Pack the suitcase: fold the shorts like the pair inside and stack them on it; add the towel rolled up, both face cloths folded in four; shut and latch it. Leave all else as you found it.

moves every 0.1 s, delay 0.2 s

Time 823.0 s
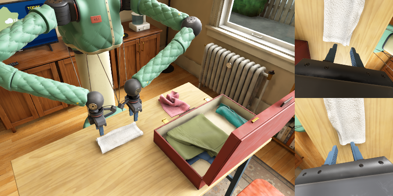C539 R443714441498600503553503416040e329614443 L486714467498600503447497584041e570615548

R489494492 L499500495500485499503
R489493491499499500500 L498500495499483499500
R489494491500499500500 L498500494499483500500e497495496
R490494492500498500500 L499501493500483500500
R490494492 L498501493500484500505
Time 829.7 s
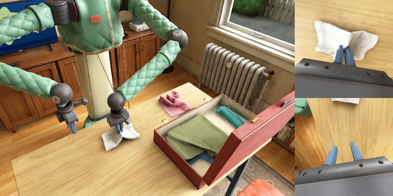C539 R416691423500600500566500425040e302605456 L468719448500600500414500449009e551627534

L503473499
L502473499e503478498
Re491495504 L502474500e502479498
L503474499500500500500e503479499
L503475500
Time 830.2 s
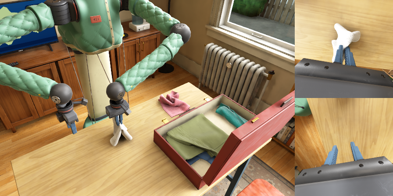C539 R416692423500600500566500425040e302604456 L468703448500600500414501449009e554618534

L505475500
L507475499500499500500
L508475499
L510475500
L510476500e505481503
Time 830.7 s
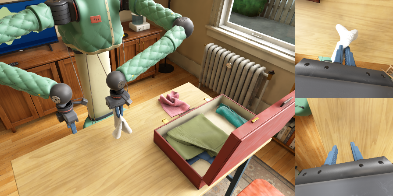C539 R416691423500600500566500425040e302604456 L471688447500600500414500448009e557610536

L509480500500499500500e503481501
Re490499506 L507486500e502485501
L504495500e500494500
Le498491498
L502504500
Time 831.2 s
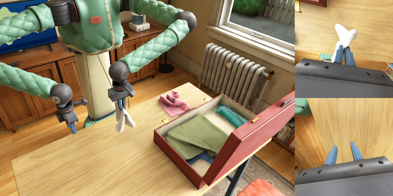C539 R416691423500600500566500425040e302603456 L474678448500600500415500448009e560604538

hold
hold
hold
hold
L502502499
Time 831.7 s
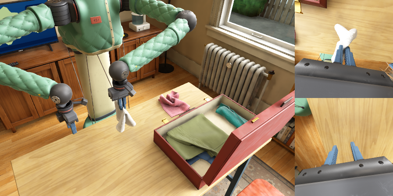C539 R416691423500600500566500425040e302605456 L474679448500600500415500448009e560604538

hold
L501502500
hold
hold
hold
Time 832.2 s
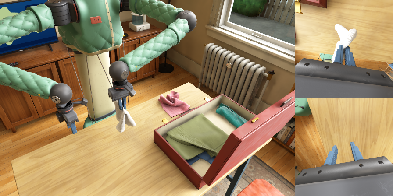C539 R416691423500600500566500425040e302605456 L474679448500600500415500448009e560604538

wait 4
L503501499
L510500499
L518497500
L529495500
L536494499
L539494498501499501500
L539494497e513490513
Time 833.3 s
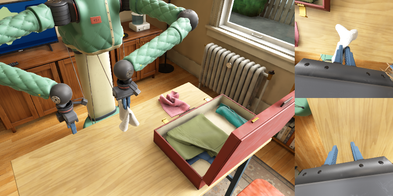C539 R416691423500600500566500425040e302605456 L484677447500600500415500448009e565603543

L540496496e512489512
L539497496
L538499495
L538499494499499500500
L538501494
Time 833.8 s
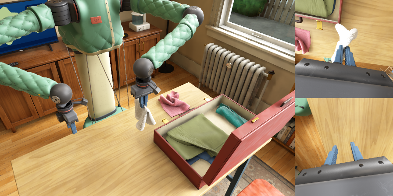C539 R416691423500600500566500425040e302605456 L504673446500600501415500447009e573601550

L539502492e507494508
L539502491
L537503490
L538504489500499500500
L539504488
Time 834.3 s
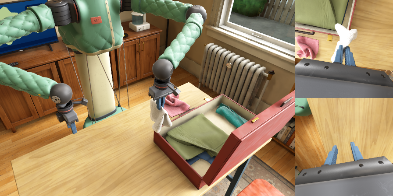C539 R416691423500600500566500425040e302605456 L525673442499600500416500446009e576602554

L539504488e502495502
L538504488
L538504488
L538506489500499499500
L538505490
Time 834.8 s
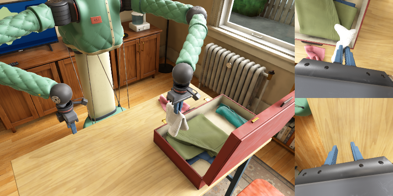C539 R416691423500600500566500425040e302605456 L545674435499600500416499445009e576604554

L536507491
L537511491e499501498
L536515492e499503499
L536518493e499505499
L534519493e498506499
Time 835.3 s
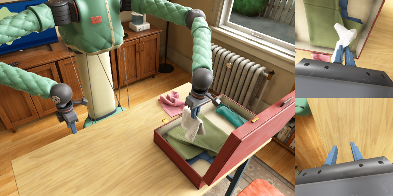C539 R416691423500600500566500425040e302605456 L565678430500600501417500445009e574608552

L529516494e498504498
L520513496e500502501
L511509498e502497501
L505504499e504496503
Le505495504
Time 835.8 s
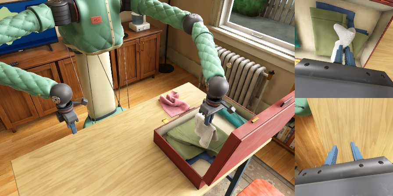C539 R416692423500600500566500425040e302605456 L579686427500600500417500445009e571612549

hold
hold
hold
hold
hold
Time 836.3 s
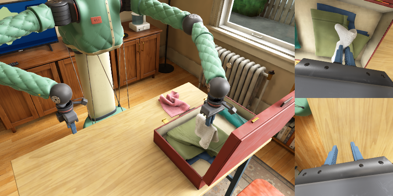C539 R416691423500600500566500425040e302605456 L579686427500600500417500445009e571612549

hold
hold
hold
hold
hold
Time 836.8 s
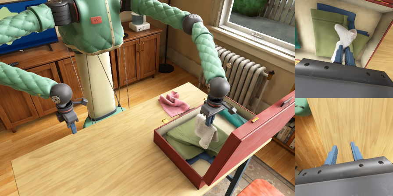C539 R416691423500600500566500425040e302605456 L579686427500600500417500445009e571612549

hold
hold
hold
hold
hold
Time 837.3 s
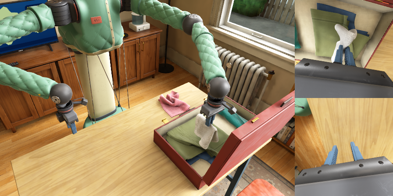C539 R416691423500600500566500425040e302605456 L579686427500600500417500445009e571612549

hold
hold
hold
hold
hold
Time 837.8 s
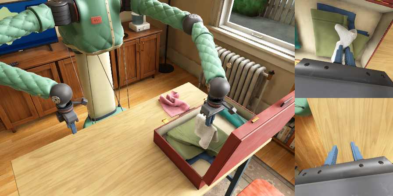C539 R416691423500600500566500425040e302605456 L579686427500600500417500445009e571612549

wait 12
L502506499500500501500
L503511500499500502500
L505516501499500502500
L506518502499500502500
L506518502498500502500
L508517503498500503500
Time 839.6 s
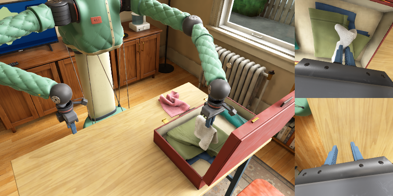C539 R416691423500600500566500425040e302605456 L580690428498600499417498445009e572616550

L509514504498500503500
L509514505497500504500
L511513506497500504500
L514511507497500504500e513500515
L515510508497500504500
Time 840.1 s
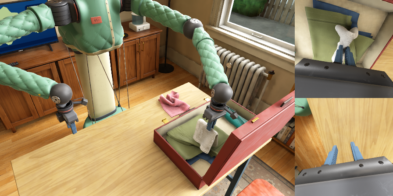C539 R416691423500600500566500425040e302605456 L584697431492600495417491445009e575621554

L514511508497500505500
L514512508498500505500
L514511507498500504500
L513511506497500504500
L513512507497500504500
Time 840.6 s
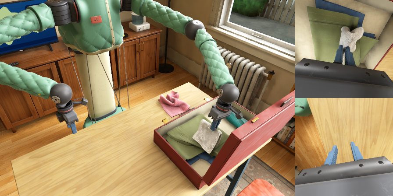C539 R416691423500600500566500425040e302605456 L591702435485598491418482446009e578625560

L513512507497500504500
L513512507497500504500
L513513507498500504500
L513513507498500504500
L512511506497500504500
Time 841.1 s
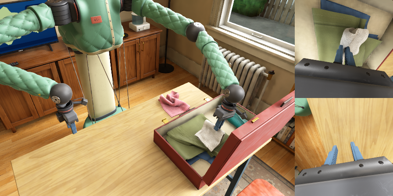C539 R416691423500600500566500425040e302605456 L597707439478596486420474447008e581631565

L513512507497500504500
L513513507497500504500e510501514
L513513506497500504500e509501513
L513512506497500504500e508504513
L513512507497500504500e507508513
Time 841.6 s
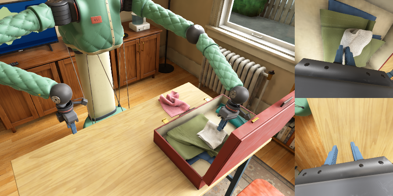C539 R416691423500600500566500425040e302605456 L603713443471594481422465448008e582634568

L513512506498500504500e505506513
L512513506498500503500
L510510505499500502500
L509508504
L505506501500500501500
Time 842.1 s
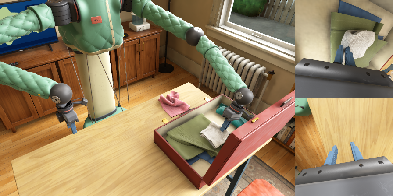C539 R416691423500600500566500425040e302605456 L609718447465591477424458450008e582639570

hold
hold
hold
L504506500499500500500
L505509500499500499510
L505509500500500499504
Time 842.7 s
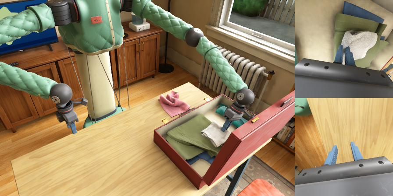C539 R416691423500600500566500425040e302605456 L610719448464591477425457450008e581640570

L504506500500500500518
hold
L504501500500500500525
L505498501
L508495503
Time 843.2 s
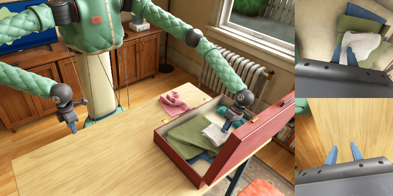C539 R416691423500600500566500425040e302605456 L611722449465591476424458450038e581641570

L511490505501500499500
L512484506503500497500
L509478507505500493500
L505473507507500490503e520467519
L501469508508500488500e520462518
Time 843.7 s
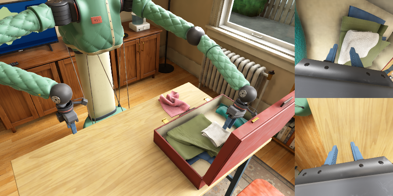C539 R416691423500600500566500425040e302605456 L615715452469593479423462449038e585635574

L496470508509500488500e516463517
L492474509508500489500
L489481509507500491500
L494491507504500495500
hold
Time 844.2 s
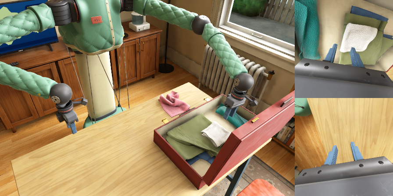C539 R416691423500600500566500425040e302605456 L613698457490599492417488445041e592619579

L502502499
hold
hold
hold
L501501498
